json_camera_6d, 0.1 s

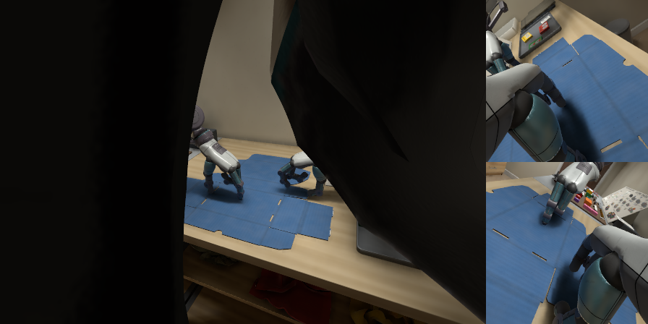R 178 90 746, -14 86 50, -90 -32 29, 35, tips 24 19 139, 24 95 139, 8 54 93. L -57 95 745, 4 90 44, -91 -14 39, 59, tips 22 -4 153, 22 -111 154, 9 -55 92. Base. Camera 1279, -4 -90 -43
{"right": {"position": [0.178, 0.090, 0.746], "rotation": [-0.409, 0.406, -0.817, -0.901, -0.318, 0.293], "gripper": 0.035, "thumb": [0.024, 0.019, 0.139], "index": [0.024, 0.095, 0.139], "middle": [0.008, 0.054, 0.093]}, "left": {"position": [-0.057, 0.095, 0.745], "rotation": [-0.411, 0.414, -0.812, -0.910, -0.143, 0.388], "gripper": 0.059, "thumb": [0.022, -0.004, 0.153], "index": [0.022, -0.111, 0.154], "middle": [0.009, -0.055, 0.092]}, "base": [0.000, 0.000, 0.000]}

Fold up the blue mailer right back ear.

{"right": {"position": [0.173, 0.078, 0.744], "rotation": [-0.409, 0.404, -0.818, -0.900, -0.323, 0.291], "gripper": 0.033, "thumb": [0.023, 0.022, 0.138], "index": [0.024, 0.095, 0.139], "middle": [0.008, 0.054, 0.093]}, "left": {"position": [-0.058, 0.104, 0.749], "rotation": [-0.409, 0.412, -0.814, -0.911, -0.128, 0.393], "gripper": 0.058, "thumb": [0.024, -0.004, 0.154], "index": [0.022, -0.111, 0.154], "middle": [0.009, -0.055, 0.093]}, "base": [0.000, 0.000, 0.000]}
